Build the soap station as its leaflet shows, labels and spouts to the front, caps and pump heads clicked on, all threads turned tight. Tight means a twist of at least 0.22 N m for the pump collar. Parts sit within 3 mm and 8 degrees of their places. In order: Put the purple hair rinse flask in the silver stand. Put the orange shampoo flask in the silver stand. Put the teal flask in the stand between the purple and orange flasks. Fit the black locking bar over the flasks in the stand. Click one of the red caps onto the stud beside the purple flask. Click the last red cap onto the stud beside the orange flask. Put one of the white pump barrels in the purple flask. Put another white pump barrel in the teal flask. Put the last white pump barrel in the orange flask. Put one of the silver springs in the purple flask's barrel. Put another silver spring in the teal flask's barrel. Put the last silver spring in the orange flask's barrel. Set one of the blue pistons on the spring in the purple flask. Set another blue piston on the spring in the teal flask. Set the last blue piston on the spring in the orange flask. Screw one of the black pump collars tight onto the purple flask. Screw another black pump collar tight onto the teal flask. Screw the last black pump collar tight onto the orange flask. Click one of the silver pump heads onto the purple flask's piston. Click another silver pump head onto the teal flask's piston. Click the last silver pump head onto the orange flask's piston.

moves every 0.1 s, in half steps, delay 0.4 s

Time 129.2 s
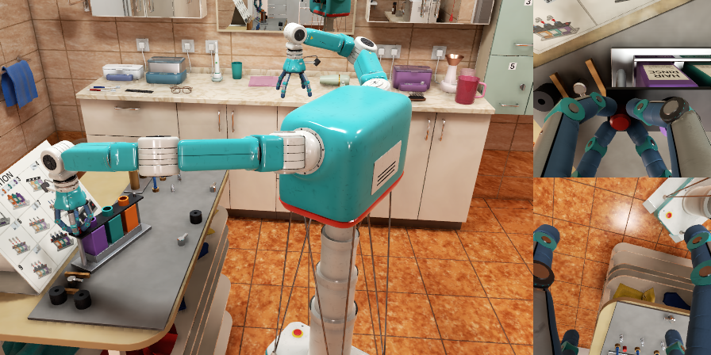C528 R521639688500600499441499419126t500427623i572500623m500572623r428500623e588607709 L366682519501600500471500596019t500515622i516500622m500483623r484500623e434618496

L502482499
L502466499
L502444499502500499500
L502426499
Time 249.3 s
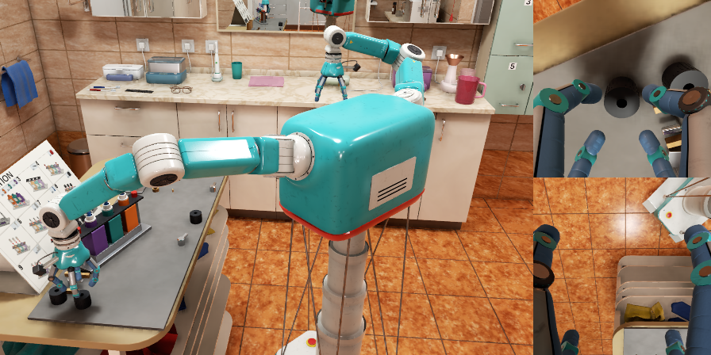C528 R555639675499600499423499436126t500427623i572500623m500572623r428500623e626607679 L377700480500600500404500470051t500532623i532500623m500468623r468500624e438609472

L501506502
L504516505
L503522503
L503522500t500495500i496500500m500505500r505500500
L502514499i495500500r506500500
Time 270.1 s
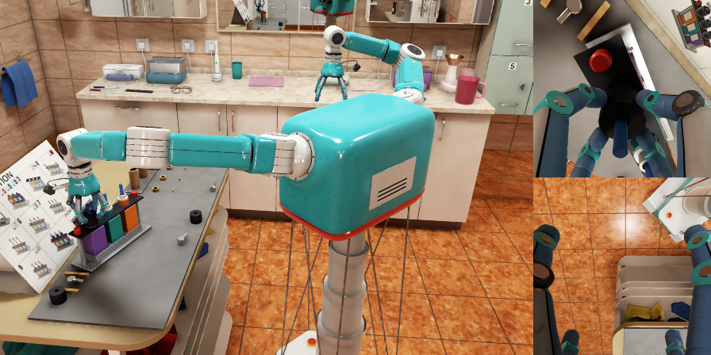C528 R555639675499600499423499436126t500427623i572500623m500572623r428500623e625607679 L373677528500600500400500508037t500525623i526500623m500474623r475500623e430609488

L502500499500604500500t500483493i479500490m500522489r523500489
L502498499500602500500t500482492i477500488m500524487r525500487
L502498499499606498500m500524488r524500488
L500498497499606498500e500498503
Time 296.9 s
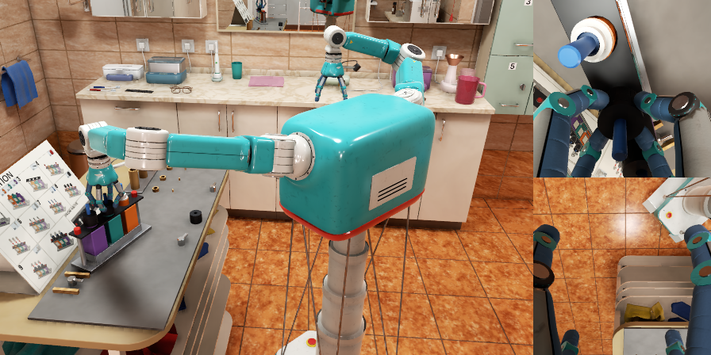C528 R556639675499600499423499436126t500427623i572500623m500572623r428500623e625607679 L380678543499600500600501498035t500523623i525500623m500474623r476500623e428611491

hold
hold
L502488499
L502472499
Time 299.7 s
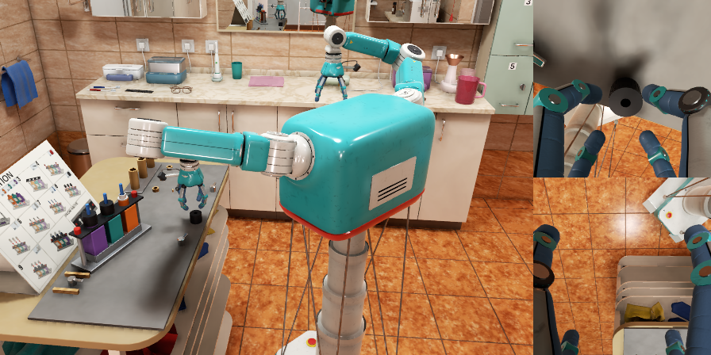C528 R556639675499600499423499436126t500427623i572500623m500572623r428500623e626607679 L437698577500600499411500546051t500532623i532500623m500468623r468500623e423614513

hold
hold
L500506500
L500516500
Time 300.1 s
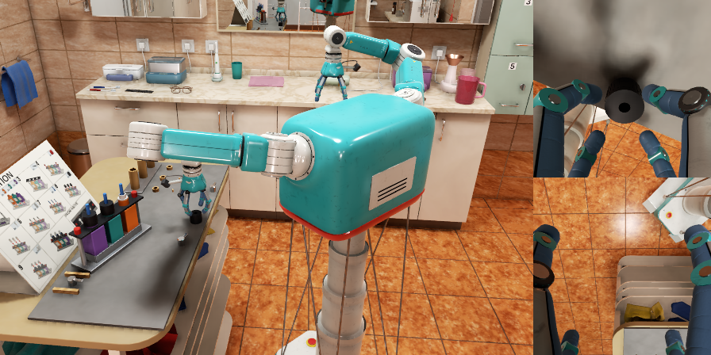C528 R556639675499600499423499436126t500427623i572500623m500572623r428500623e626607679 L438702578500600500409500541051t500532623i532500623m500468623r468500623e423617515

L500522500
L500520500t500496500i497500500m500504500r503500500
L502514499t500495500i496500500m500505500r505500500
Lt500495500i496500500m500505500r505500500
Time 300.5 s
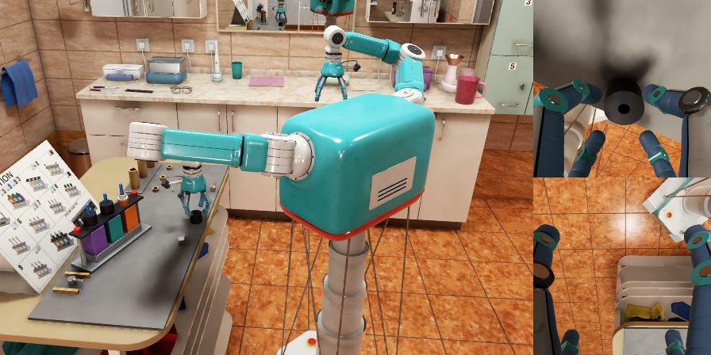C528 R556639675499600499423499436126t500427623i572500623m500572623r428500623e626607679 L438704578500600500409500541051t500532623i532500623m500468623r468500623e423617516

Lt500495500i496500500m500505500r505500500
Lt500495500i496500500m500505500r505500500
L500498500t500495500i496500500m500505500r505500500
Li496500500m500503500r505500500
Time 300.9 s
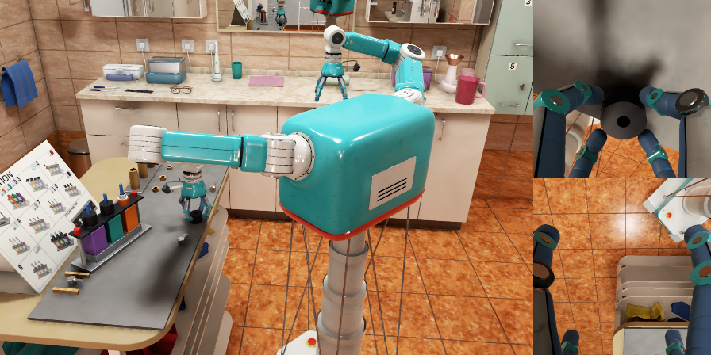C528 R555639675499600499423499436126t500427623i572500623m500572623r428500623e626607679 L438708578500600499409501541044t500528623i529500623m500471623r471500623e423620517

Lt500500499i496500501m500500499r501500500
Lt500496498i497500499m500505498r504500498
L502496499t500490496i489500496m500514495r513500495
L502484499t500485494i482500491m500521491r521500491
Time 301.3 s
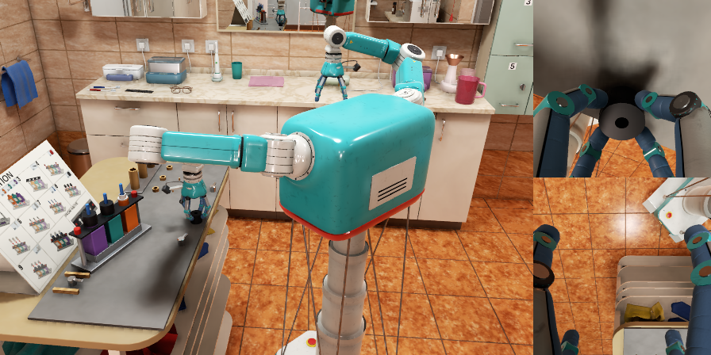C528 R555639675499600499423499436126t500427623i572500623m500572623r428500623e625607679 L438708578500600500409500541036t500524624i525500623m500475624r475500624e423620517

L499466498t500484493i480500490m500523489r523500489
L492442496501490502500r522500490
L482424491500474500500m500522490
L459418482500446500500r521500490
L437420474500420500500e512458451
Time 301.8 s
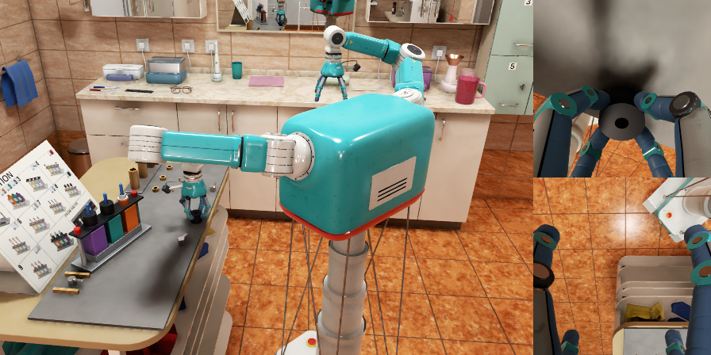C528 R555639675499600499423499436126t500427623i572500623m500572623r428500623e625607679 L438707578500600500409500541033t500523623i523500623m500476623r476500623e423620517

L426422470500404500500
L422426468500400500500
L422430468498400501500
L423430470498400501500
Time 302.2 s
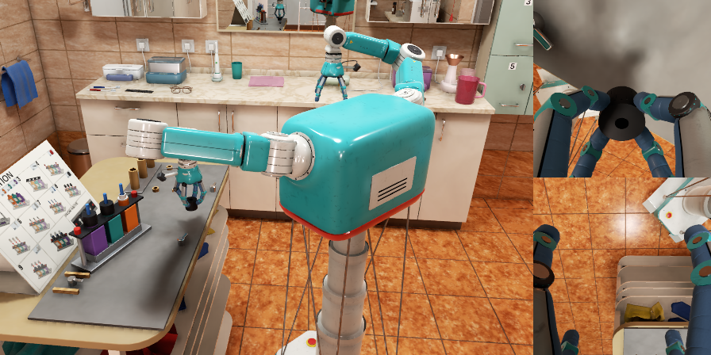C528 R556639675499600499423499436126t500427623i572500623m500572623r428500623e625607679 L433693576500600500402500521033t500523623i523500622m500476623r477500623e424613510

L422430468500398500500
L422430468500398500500
L424430467498400501500e507480496
L424430467500400503500
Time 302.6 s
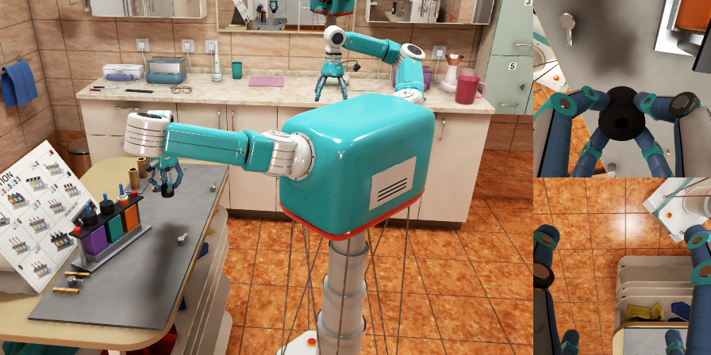C528 R555639675499600499423499436126t500427623i572500623m500572623r428500623e625607679 L417677570500600500414500449033t500523623i523500622m500476623r477500623e427606500

L433452472500412503500
L445478478500428500500
L469506487500458500500
L489522493
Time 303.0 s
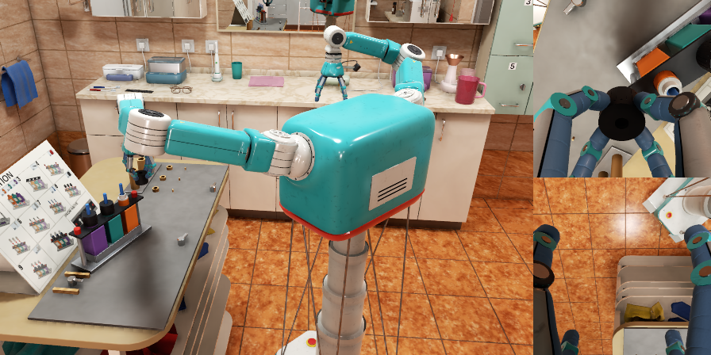C528 R555639675499600499423499436126t500427623i572500623m500572623r428500623e625607679 L400662563501600500474500404033t500523623i523500622m500476623r477500623e429602497

L500518497500498503500
hold
hold
hold
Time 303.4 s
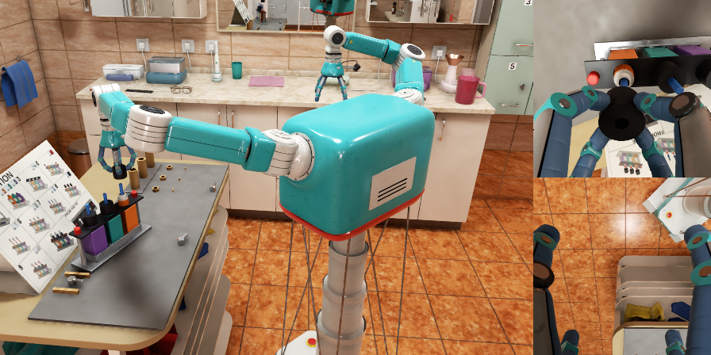C528 R555639675499600499423499436126t500427623i572500623m500572623r428500623e625607679 L388657558501600500526500403033t500523623i523500622m500476623r477500623e428602499

L502514499
L502530499
L500538497
L500534497
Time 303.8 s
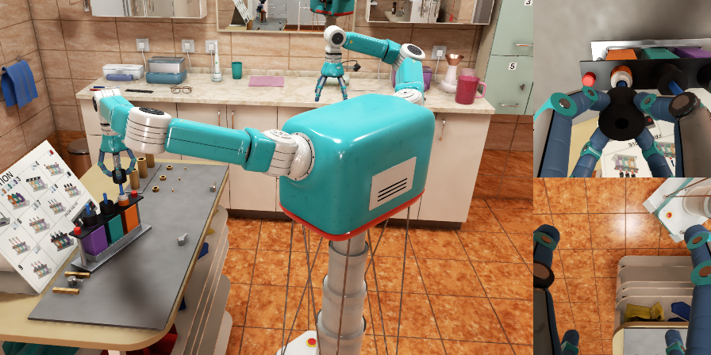C528 R555639675499600499423499436126t500427623i572500623m500572623r428500623e625607679 L388659558500600500527500404033t500523623i523500622m500476623r477500623e428603498

L502522499
L502512499
L502512499
L502516499
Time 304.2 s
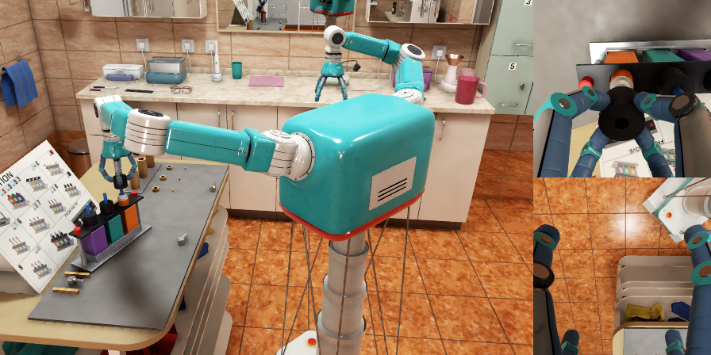C528 R555639675499600499423499436126t500427623i572500623m500572623r428500623e625607679 L388665558500600500527500404033t500523623i523500622m500476623r477500623e428604498

L502512499
hold
hold
hold
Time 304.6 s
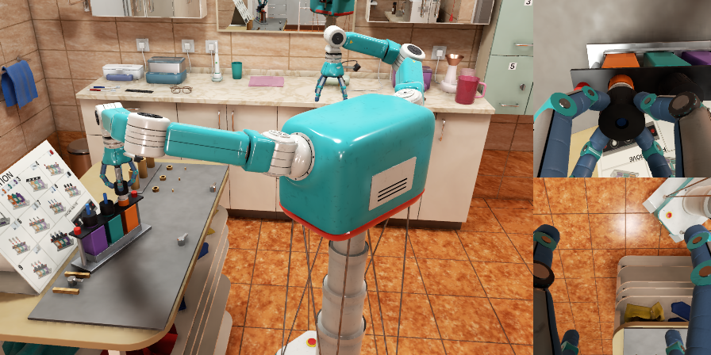C528 R555639675499600499423499436126t500427623i572500623m500572623r428500623e625607679 L388670558500600500527500404033t500523623i523500622m500476623r477500623e427606498

L502502499
L503508500
L503508500
L502506499
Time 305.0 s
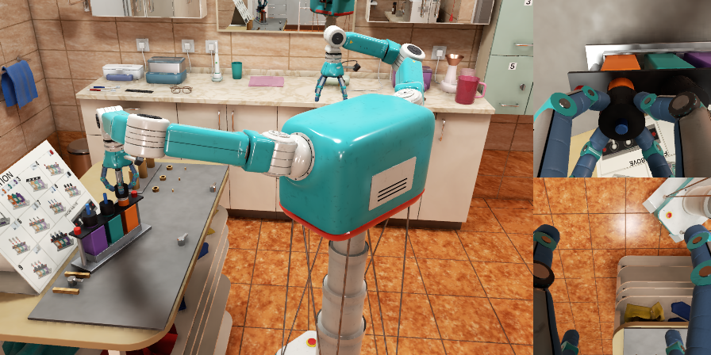C528 R555639675499600499423499436126t500427623i572500623m500572623r428500623e625607679 L388671558500600500527500404033t500523623i523500622m500476623r477500623e427606498

L500510497
L500512497
L502506499
hold
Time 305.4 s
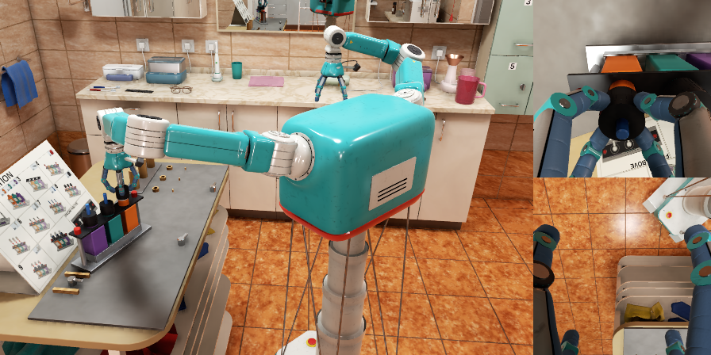C528 R555639675499600499423499436126t500427623i572500623m500572623r428500623e625607679 L388673558500600500527500404033t500523623i523500622m500476623r477500623e427607499

hold
L500500500t500483492i479500489m499523489r523500488
L500504500500508500500i478500489m499524489r524500488
L502502499500546500500m499524489
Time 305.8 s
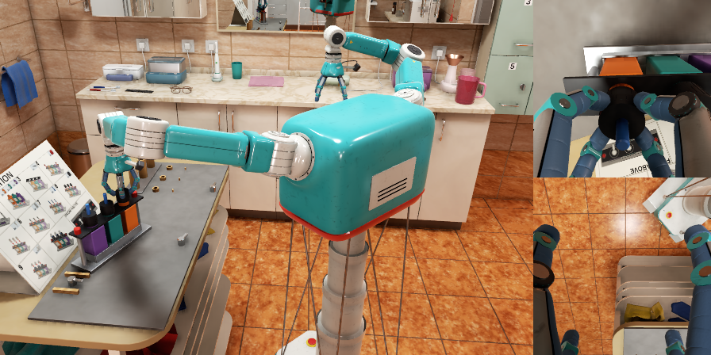C528 R555639675499600499423499436126t500427623i572500623m500572623r428500623e625607679 L388675558500600500527500404033t500523623i523500622m500476623r477500623e427607499

L502500499500588500500m499524489e500498500
L502500499499608498500
L502500499499610498500
L502500499499612498500
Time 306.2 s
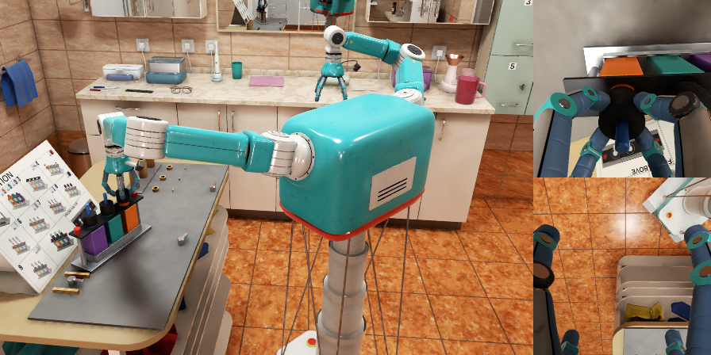C528 R555639675499600499423499436126t500427623i572500623m500572623r428500623e625607679 L388676558500600500524500403033t500522623i523500622m500476623r477500623e427608499

L502500499500612500500
L502500499500612500500
L502502499499612498500
L502502499499610498500e500500503
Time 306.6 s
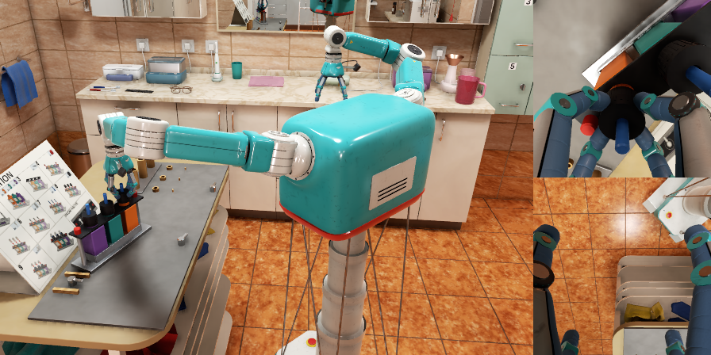C528 R556639675499600499423499436126t500427623i572500623m500572623r428500623e625607679 L388676558500600500453500412033t500522623i523500622m500477623r477500623e427608499

L502500499500610500500m499524489
L502500499500612500500m499524489
L502502499499612498500m499524489
L503502497499612498500m499524489
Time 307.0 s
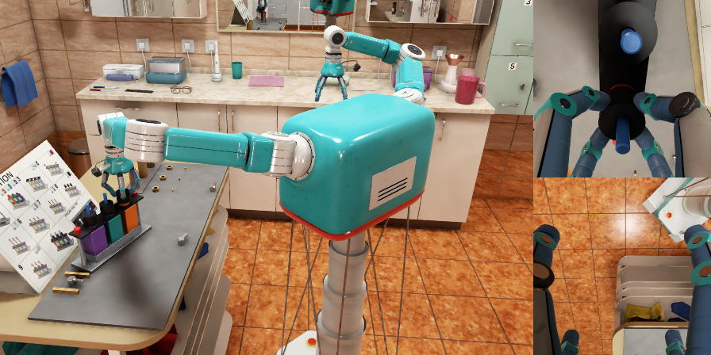C528 R556639675499600499423499436126t500427623i572500623m500572623r428500623e626607679 L388676558500600500403500476033t500522623i523500622m500477623r477500623e426609499

L504502499500610500500m499524489
L503502497500612500500m499524489
L502502499499612498500m499524489e500502500
L502502499499612498500m499524489
